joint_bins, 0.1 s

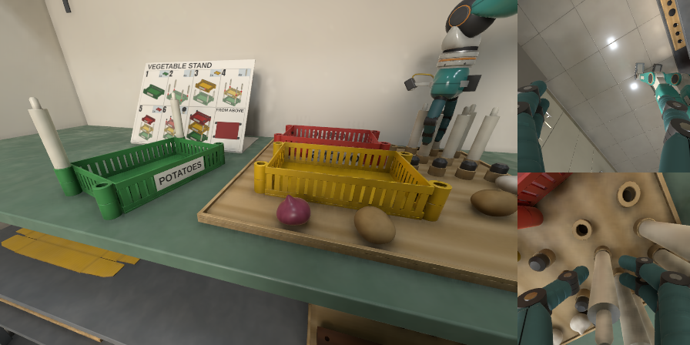R joints 77 121 -98 86 -64 65 -114, 248 -689 937, -1 -2 -100, -3 -100 2, 35, tips 0 -26 145, 12 25 147, -12 26 146. L joints 99 134 -74 115 -66 101 -84, 234 522 1116, 0 0 -100, 0 -100 0, 126, tips 0 75 145, 12 -74 147, -12 -74 147. Torso joints 467. Base. Head -42 24. Camera 176 -62 1051, 68 -61 -41, -67 -74 0

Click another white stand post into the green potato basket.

127 127 126 128 129 125 128 70 128 128 128 128 128 128 128 128 128 128 128 128 128 128 128 128 255 128 128 128 128 128 128 128 128 128 128 128 128 128 128 128
